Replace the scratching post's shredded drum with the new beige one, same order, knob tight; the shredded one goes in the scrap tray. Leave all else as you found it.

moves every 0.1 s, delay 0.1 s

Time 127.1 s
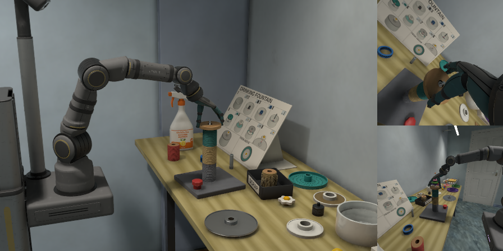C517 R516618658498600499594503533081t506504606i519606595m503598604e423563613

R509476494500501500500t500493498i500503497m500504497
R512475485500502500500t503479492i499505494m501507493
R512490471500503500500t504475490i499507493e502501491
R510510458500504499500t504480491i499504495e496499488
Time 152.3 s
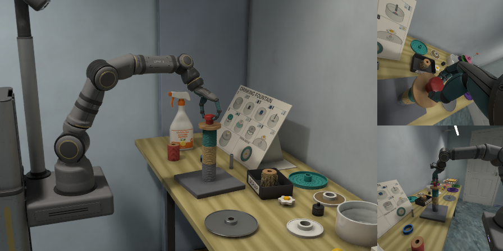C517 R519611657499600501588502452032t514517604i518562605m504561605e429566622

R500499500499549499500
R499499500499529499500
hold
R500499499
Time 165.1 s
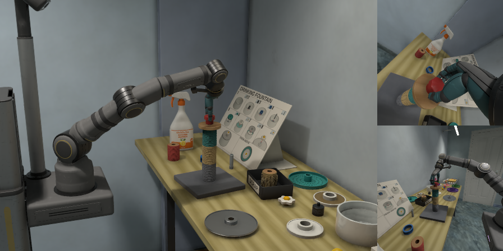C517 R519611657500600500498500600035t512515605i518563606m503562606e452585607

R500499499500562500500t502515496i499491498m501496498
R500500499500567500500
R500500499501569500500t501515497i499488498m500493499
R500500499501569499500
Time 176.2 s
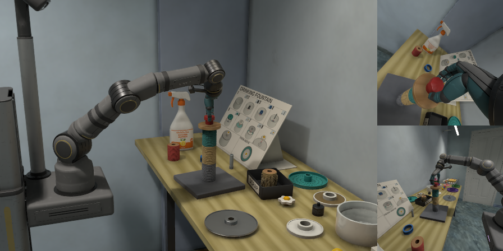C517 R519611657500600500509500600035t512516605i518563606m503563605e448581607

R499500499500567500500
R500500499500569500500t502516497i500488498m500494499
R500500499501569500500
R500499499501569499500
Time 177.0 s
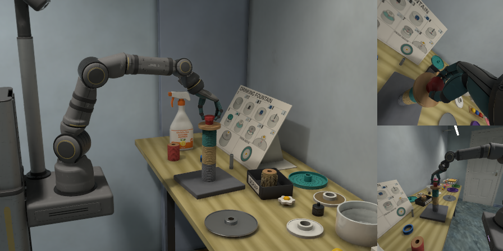C517 R519612657499600500600501505032t513518604i519563606m503562605e422563618

R501499499499570499500
R501499499499571499500e545528530
R500499499499567499500
R500499499499550499500
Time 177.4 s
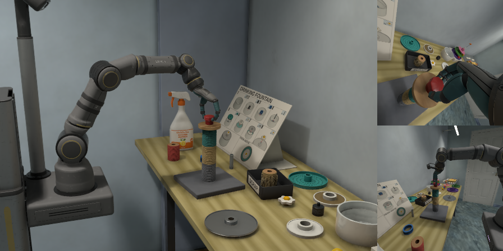C517 R519612657499600501583501444032t514517604i519562606m503561605e430567626

hold
R499499499499512500500
hold
hold
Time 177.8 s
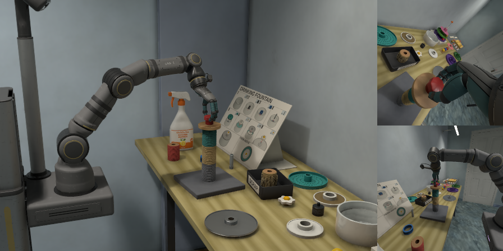C517 R519612657500600500551500414032t513517604i519562606m503561605e439575632

hold
R500499498500492500500t501513497i499492498m501497499
R500499498500482500500t500504500i499497500m500499500
R500499498501464500500t500499500i500501500m500501500
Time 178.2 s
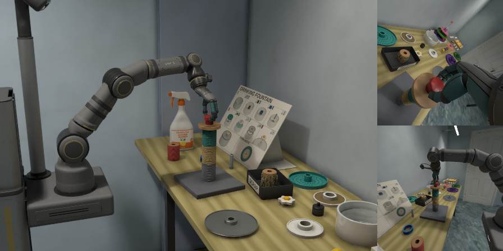C517 R519612657500600499553500416033t514516604i518562606m503561605e440575632

R500499499501449501500t499499500i500501500m500502500
R499500499500438501500t499499500i501502500m500503500
R499500499500433500500t499498500i500503500m500503500
R499500500500431499500t499495500i500506500m500506500
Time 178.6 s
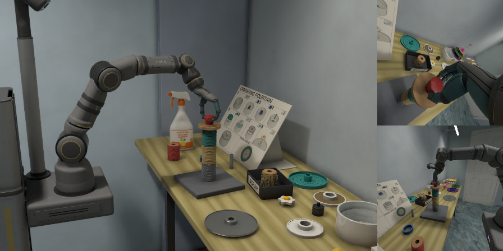C517 R519612657499600500588501452037t513514605i519564606m503563605e431568625

R500499500500430499500
R501499499501430499500t500497500
R502499499501431499500t500499500i499501500e508503473
R503499499501431499500i499500500
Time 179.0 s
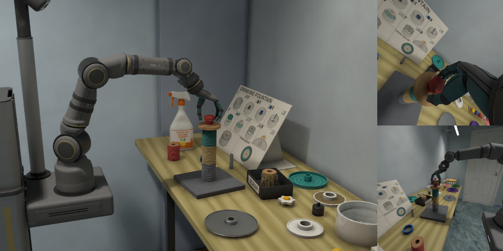C517 R518612657498600499597502524047t513510605i519569606m503569605e422563618

R503498500502430499500
R502497500502430499500
R501498500502430499500
R501498499502430500500
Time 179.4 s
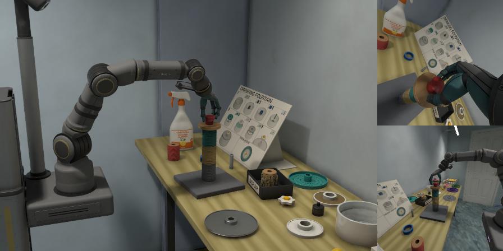C517 R519612657499600498556502583047t513510605i518569606m503569605e431568609

R501500499501433500500
R501501499501451500500
R500503499500471500500
hold
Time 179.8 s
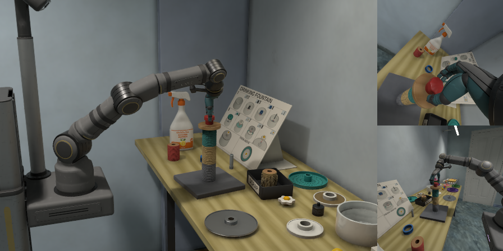C517 R519611657501600500494500600047t513510605i518569606m503569605e450582608

hold
hold
hold
R500500500t500503500i500498500m500497500
R500501500500502500500t500509500i500492500m500492500
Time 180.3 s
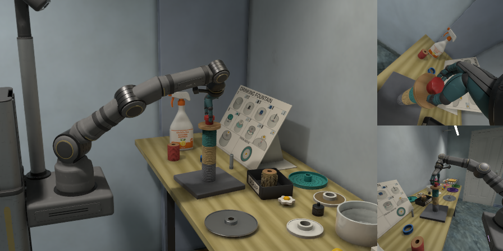C517 R519612657501600500488500599047t513510605i518569606m503569605e453585610

R500500500500508500500t500512500i500488500m500488500
R500499500500518500500t500508500i500491500m500492500
R500498499500535500500t500503499i500498499m500500499
R500499499501551500500t501510497i500495498m501499498
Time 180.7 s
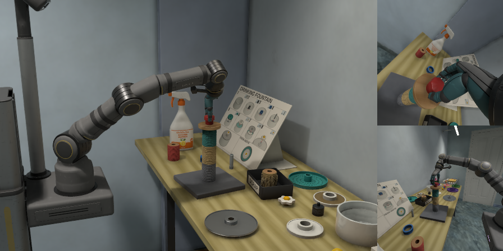C517 R519612657501600499498501600034t513516605i518562606m503562606e451583608

R500499498501562500500t501516496i499492497m501497498
R500499498501567500500t501515497i499491498
R500499498500569500500t502516497i499489498m500494499
R500499498500570499500m500493499
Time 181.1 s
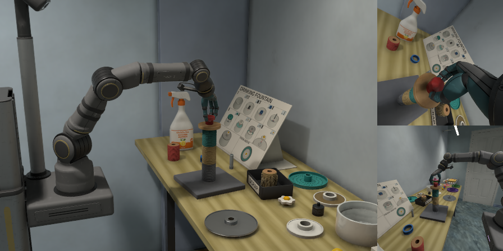C517 R519612657499600499557501582033t512518604i518563605m504563605e435570607

R500499498500570499500
R500499499501569499500
R500499499501569499500
R500499499500569499500
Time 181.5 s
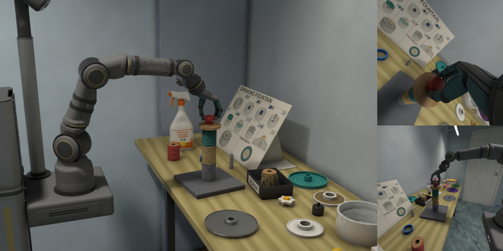C517 R519612657499600500597501523032t514518604i518564605m503563605e423563616

R501499498499570499500
R501499498499570499500
R501499498499571499500
R500499499499567499500e547533534
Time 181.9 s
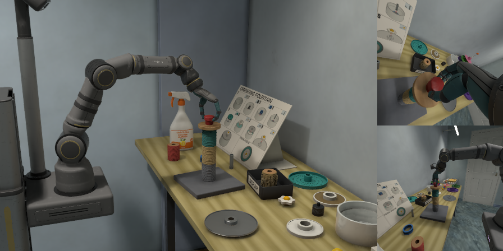C517 R519612657499600501592502460032t515518605i518563605m503562605e427565623

R500499499499550499500t499516496
hold
hold
hold
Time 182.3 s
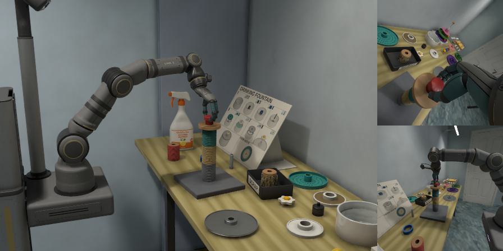C517 R519612657500600500552500415033t513517605i518562605m503561605e439574632

R499499498500501500500
hold
hold
R499499499500492500500t500512498i500492499m500496499
R500499499500481500500t500504500i500497500m500499500
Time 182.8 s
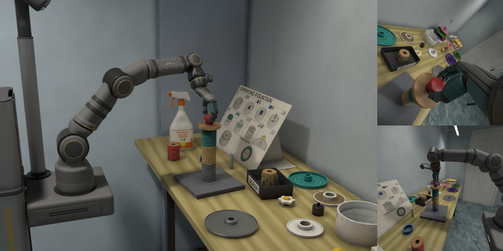C517 R519612657500600500551500414032t514517605i518562605m503561605e440575632

R500499498500464500500t500499500i500501500m500501500
R500499498500449500500i500501500m500501500
R499499499500438500500t499499500i500502500m500502500
R499499499500432500500t499498500i500503500m500503500
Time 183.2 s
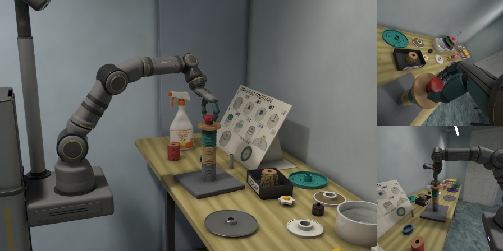C517 R519612657500600500573500431036t514514605i518563606m503562605e434569628

R499500500500430500500t499495500i500506500m500506500
R500500500500430499500
R501499500500430499500i500502500m500504500
R502499499500430498500e508503473
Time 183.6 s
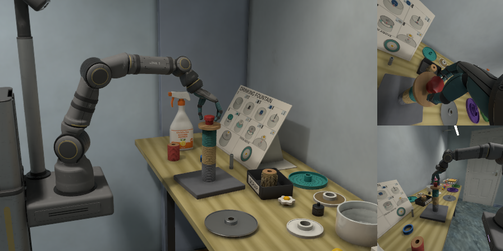C517 R518612657498600500600502496045t513511605i518568606m503567605e423563619

R502498499501430498500t499500500
R502498500502430499500
R502497500502429499500
R501498500502429500500
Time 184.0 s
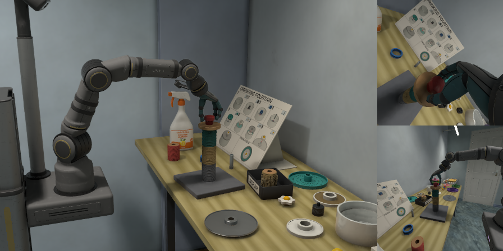C517 R518612656499600498577502563047t513509605i518569606m503569605e427565611

R501499500502429500500
R501500499502434500500
R501501499501451500500
hold
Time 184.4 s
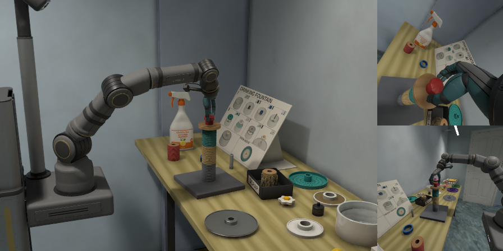C517 R519611657500600499513501599047t512510605i518569606m503569605e446578606

hold
hold
hold
hold
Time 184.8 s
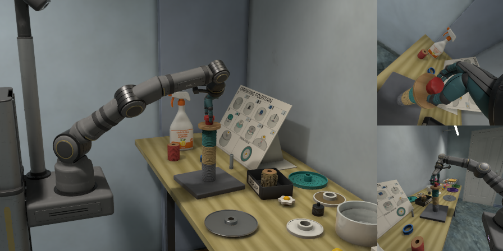C517 R519612657500600500489500599047t512510605i518569606m503569605e452585610

R500499501500500500500t500502500i500497500m500497500
R500498501500501500500t500507500i500492500m500491500
R501499501500506500500t500512500i500488500m500488500
R501500501500515500500t500511500i500487500m500488500
R501501500500530500500t500504499i499497499m500497499
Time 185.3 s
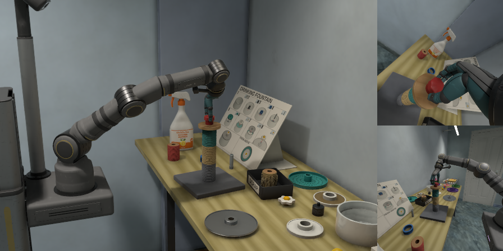C517 R519611657500600500489500599038t513513605i518564606m503563606e452585610

R500501499500545500500t501511497i499493497
R500501498500555500500t502522494i499487496m500495498
R500501498501561500500t503529491i499482495m501492497
R500501499501562500500i499482495
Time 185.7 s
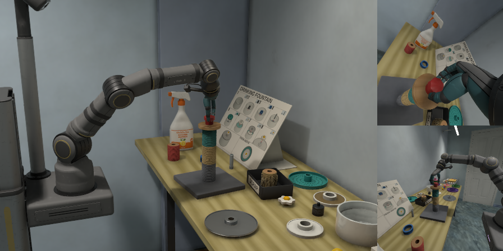C517 R519612657500600499528501596032t512516605i518561605m503560605e442575606

R500501499501563499500t503528491i499480494m501490496
R500501499500563499500m500490497
R500501499500562499500
R500501499500562500500
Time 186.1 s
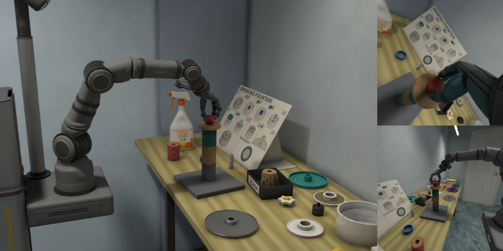C517 R519612657500600500581501559031t512517604i519561605m504560605e426565612

R500501499500562500500
R500501499500563500500
R500501500499563499500
R500501500499564499500
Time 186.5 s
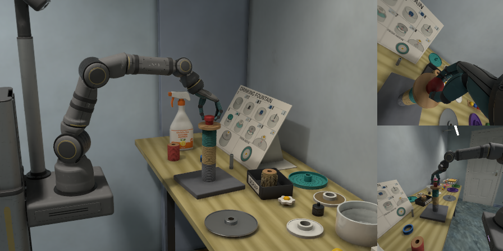C517 R519612657499600500600501505031t512517604i519561605m503561605e423563620

R500501500499562499500e537522525
R500501500499556500500
R500501500499547500500
R499501500499532500500
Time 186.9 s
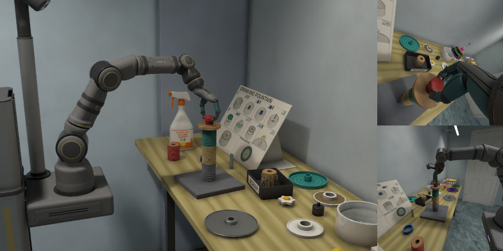C517 R519612657500600501578500437031t512517604i519561605m503560605e432568627

Rt505527492
hold
hold
hold
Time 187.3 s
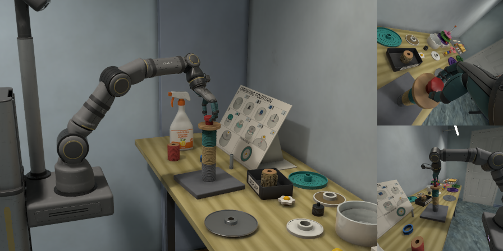C517 R519612657501600500558500418031t513517604i519561605m503560605e438573631

hold
R500501500500500501500t501514497i499490498m500495499
R500500500500499501500t499500500i500499500m500499500
R500500500500493501500t500499500i500501500m500501500
R500501500500483501500t500499500i500501500m500502500
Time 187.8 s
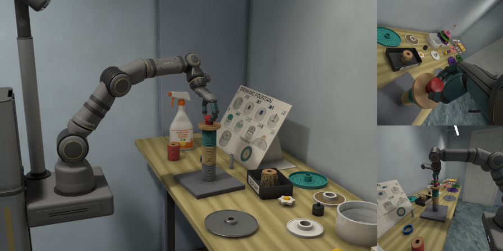C517 R519612657500600500557500418034t513515605i519562606m503561606e438573631

R500501500500466500500t500499500i500502500m500502500
R500501500500450500500t500498500i500502500m500503500
R500499500500438500500t500492500i500508500m500509500
R499499500500433500500i499507500
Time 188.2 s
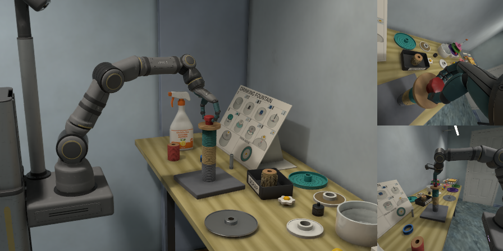C517 R519612657499600500582501443039t513513605i519565606m503564606e433569627

R500498499500431500500t500495500m501505500
R501498499500430499500t500499500
R502498498500430499500
R502498499501430498500i500500499e514505471
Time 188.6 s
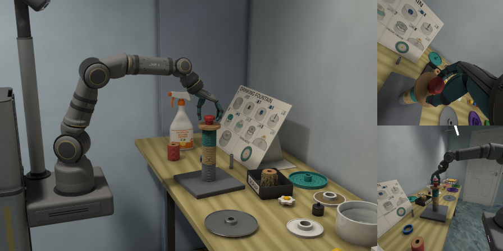C517 R518612657498600499600502503051t513507605i518571606m504571606e423564619

R502497499501430499500
R502497500502430499500
R502496499502430500500
R501497499502431500500
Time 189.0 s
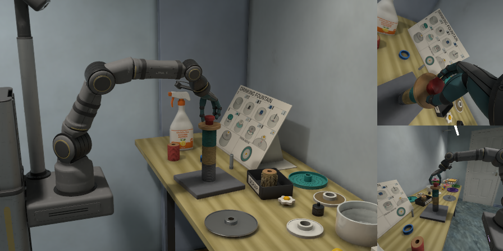C517 R519612657500600498565502576050t513508605i518571605m504571606e429566610

R501498498501438500500
R501500498501448500500
R500501499501465501500
hold
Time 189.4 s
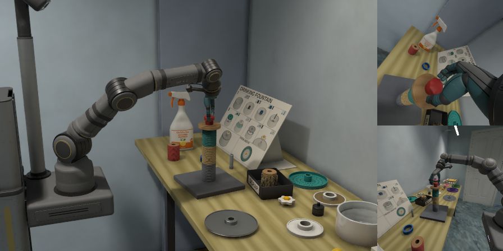C517 R519611657501600500506500600051t513508605i518571605m504571606e446579606

hold
R500500499
hold
hold
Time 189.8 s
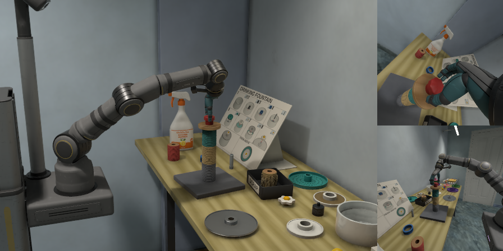C517 R519611657500600500495500600051t513508605i518571605m504571606e451584609

R500499500t500502500i500496501m500497500
R500498500500501499500t500508500i500491501m500491500
R500499500500506499500t500512500i500488501m500488500
R500500500500514500500t500511500i500488500m500487500
R500501500500530500500t500511500i500493500m500489500
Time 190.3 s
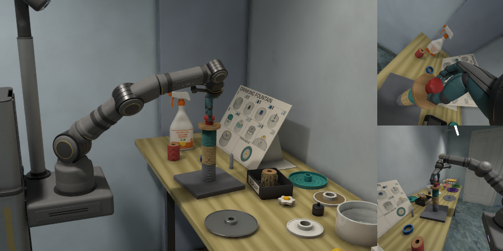C517 R519611657500600500495500600041t513512605i518565606m504565606e451583608

R500501499500544500500t501508498i499492498m500498498
R500501498500554500500t502520495i499487496m500496497
R500502498500559500500t503528491i499482494m500493496
R500501498500561500500
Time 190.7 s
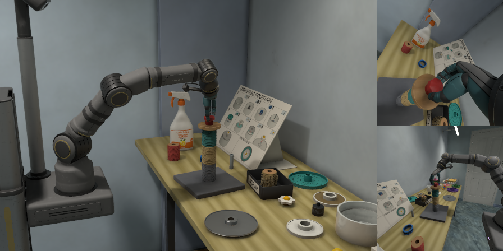C517 R519611657500600500532500595032t512515605i518560606m504560605e440574606

R500501499500562500500m500492497
R500501499500562500500
R500501499501562499500t504525492
R500501499501562499500
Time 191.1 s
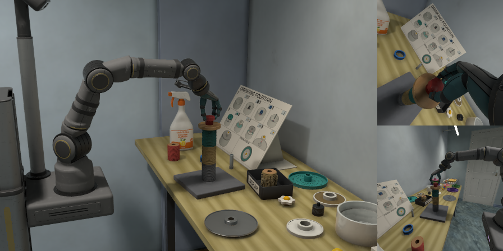C517 R519611657499600499578501563031t512517604i518561606m503560605e426565613

R500501499500562499500
R500502499500562499500
R500502499499562499500
R500502499499562499500
